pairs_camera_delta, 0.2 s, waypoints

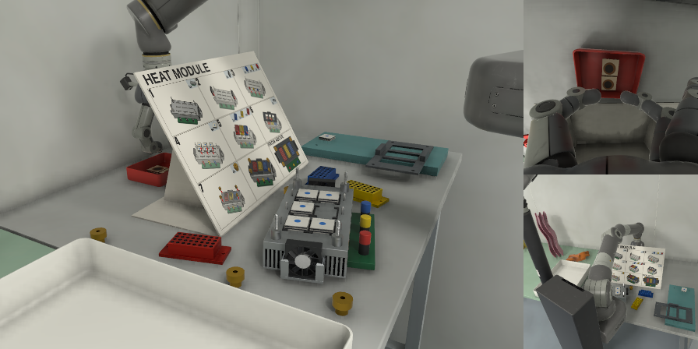R -217 -63 995, 1 93 37, 48 -33 81, 30, tips 0 -28 158, 30 124 157, 0 26 160, -30 124 157. Base. Camera 361, 0 -94 -35

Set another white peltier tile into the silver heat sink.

position x=-1 y=-6 z=-2 rotation rx=-0.2 ry=+0.0 rz=-0.1 grip=+4 thumb thumb_x=+0 thumb_y=-2 thumb_z=+0 index index_x=+0 index_y=+0 index_z=-1 middle middle_x=+0 middle_y=+2 middle_z=+0 ring ring_x=+0 ring_y=+0 ring_z=+0 | base forward=+0 left=+0 turn_left=+0.0
